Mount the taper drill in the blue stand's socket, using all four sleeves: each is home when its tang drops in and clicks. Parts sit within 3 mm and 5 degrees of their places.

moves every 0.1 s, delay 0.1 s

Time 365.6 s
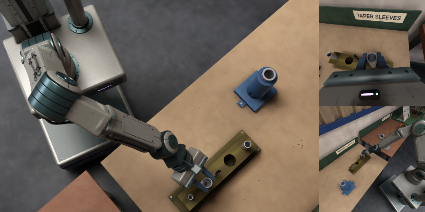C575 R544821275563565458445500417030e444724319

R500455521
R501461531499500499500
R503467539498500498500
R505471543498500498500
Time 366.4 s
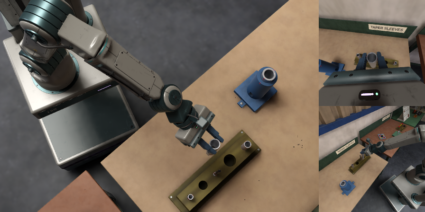C575 R547791302566561457445500416030e441707357

R519482547499500498500
R522483546499500498500
R525485545
R526487543
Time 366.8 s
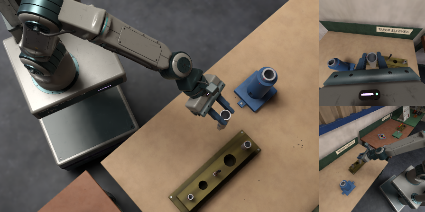C575 R555784322567559455445500417030e440707363

R529488542
R531490541501499500500e523507506
R534491540501499501500
R536492538501500502500
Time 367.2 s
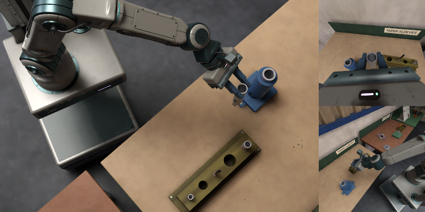C575 R567780339567559456445500417030e447709365

R538495535502500502500
R540497533502500502500
R539500529502500502500
R536503524
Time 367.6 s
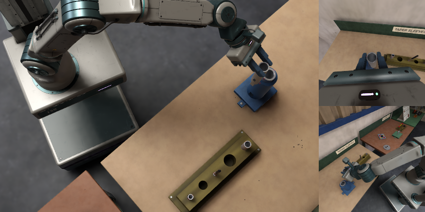C575 R583778355565563457445500417030e462715366

R528506516
R519507510500499500500
R509507504
R503505501
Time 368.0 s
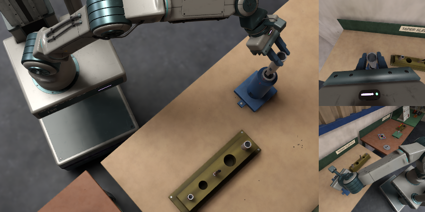C575 R595781363564565458445500416030e474724367

R500502500
hold
hold
hold
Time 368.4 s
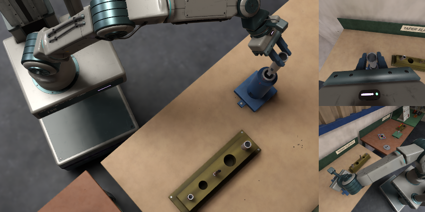C575 R597783363564565459445500416030e475725367

hold
R499502500500501500500
R499506500
R499510500
R499513500
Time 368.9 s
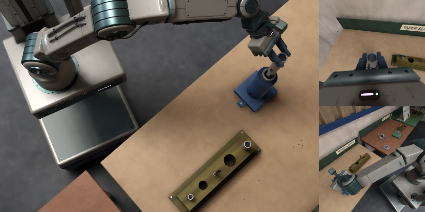C575 R596785363563565458445500417030e476725368

R499519500
R499525500
R499531500
R499534500
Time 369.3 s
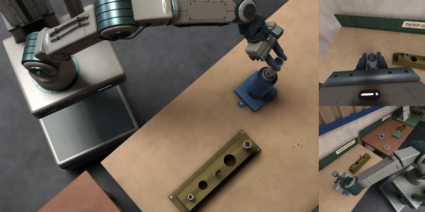C575 R596794363564565458445500417030e478727368

R499537501
R499536500
R499531500e510510507
R499524500
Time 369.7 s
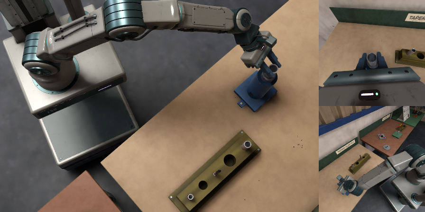C575 R596810363564565458445500417030e482731370

R499519501500499501500
R499517501501500502500
R499517501502500503500
R499521501
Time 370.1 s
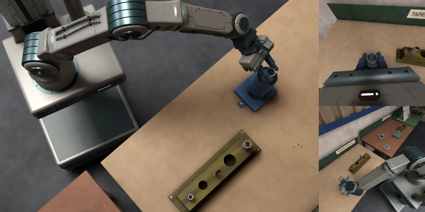C575 R596815363564565458445500417030e485733371

R499522501502500504500
hold
hold
R499511501501500503500
R499502501500500501500
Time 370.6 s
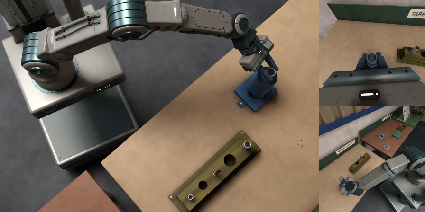C575 R596815363564565458445501417030e485734371

R499496501
R499491501
R499490501
hold
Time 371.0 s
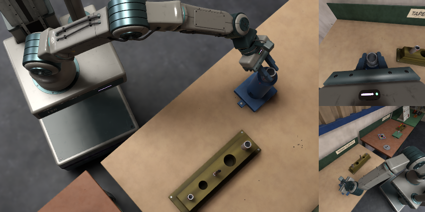C575 R596815363563565458445501417030e484733371

hold
R499491501499500499520
hold
hold
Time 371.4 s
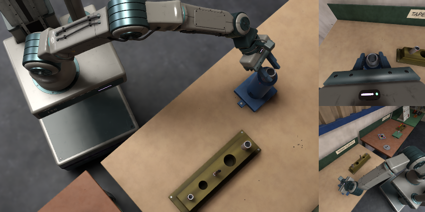C575 R597813363564565458445501417050e484733371

hold
R499498500
R496489501
R493481500499502500500
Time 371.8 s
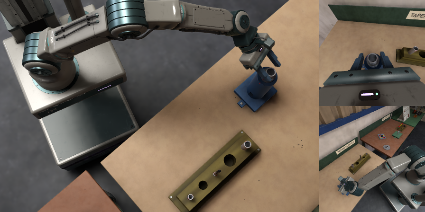C575 R596812363564565458445500417050e483732371

R490476496499505500500
R486480487499507499500
R481492473499509498500
R480506461499510498496
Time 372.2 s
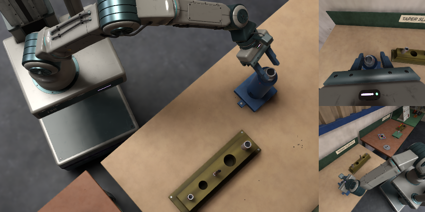C575 R591803360561563453439500421050e479728371

R482517456499510499500
R484523455499509499500
R485527456499509499500
R486529457498510499500
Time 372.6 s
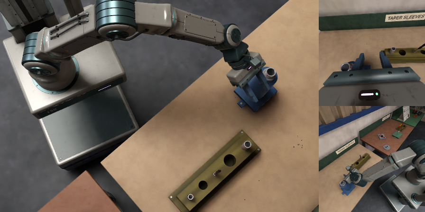C575 R584811341555561443428500430046e478727368

R488531458498510499500
R490532458498510499500e516516496
R491532458499510498500
R494531462498509498500
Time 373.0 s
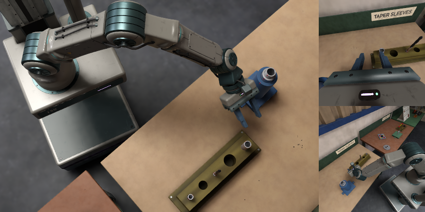C575 R579824323547559434419500442046e483732365

R497529465498509499500
R500525471498509499500
R502519480499507499500
R503512488499505500500
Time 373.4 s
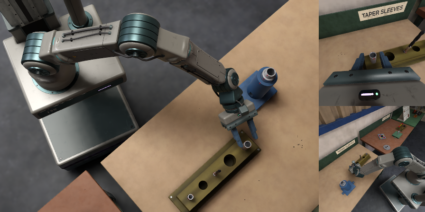C575 R578836310539557427412500453046e491741362

R503507493
R502503496
hold
hold
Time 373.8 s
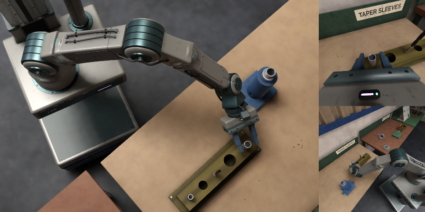C575 R579838307537556426410500456046e494746360

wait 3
R499500501500500500492
R498500502500500499460
R499500502500500499462
hold
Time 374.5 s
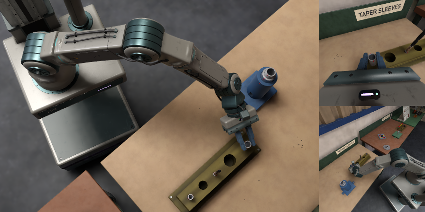C575 R579838307537556426410500456023e494746361

R500500500
R500499500
R500495500500499500500
R500489500500497500500
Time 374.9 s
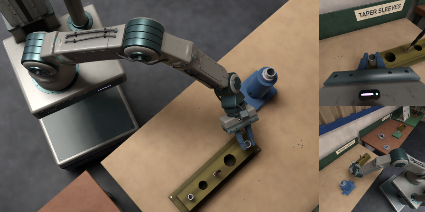C575 R579838307537556426410500455023e494746361

R500479500500493500500
R500470500500489500500
R500462500500485500500
R500459501500482500500
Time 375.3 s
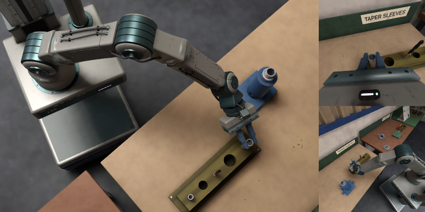C575 R579829307546556431417500445023e489739360

R501458504500481500500
R503459508500481500500
R505461514500482500500
R506463520500482500500
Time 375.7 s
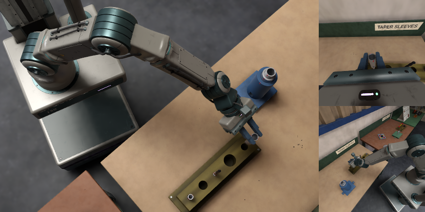C575 R580812310563556446435500424023e476727358

R508466525500481500500
R508469528500481500500
R509471530500481500500
R510473532500482500500
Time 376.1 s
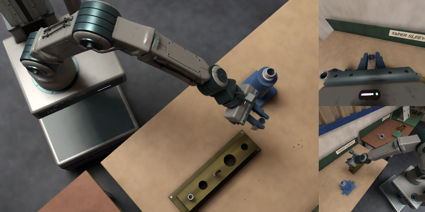C575 R583798321575556465458500409023e467720358

R510475534500482500500
R511477535500481500500
R511478535500481500500
R510481536500482500500
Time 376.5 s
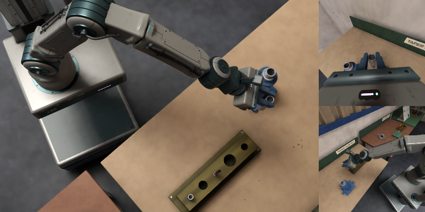C575 R588788335582556487484500401023e464717364

R511483538500482500500
R511485539500481500500
R511488538500481500500
R510491536500481499500
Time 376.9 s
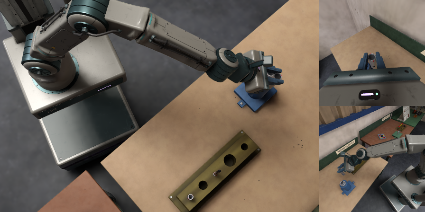C575 R592781351582556509511500401023e464717366

R509495532501481499500
R507500526501482500500
R504505516500485500500
R502507509500489500500
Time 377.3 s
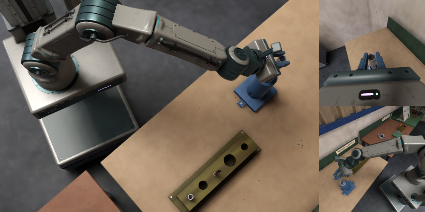C575 R596780364577556531537500407023e468720363

R500506503500493500500
R500504501
hold
hold
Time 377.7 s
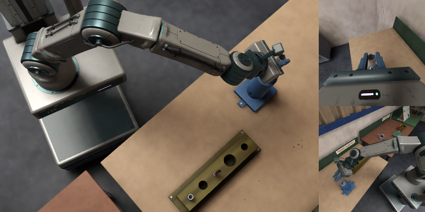C575 R596782365574556537545500411023e471722361

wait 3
R500503499
R500507499500500499500
R500511499
R500513500
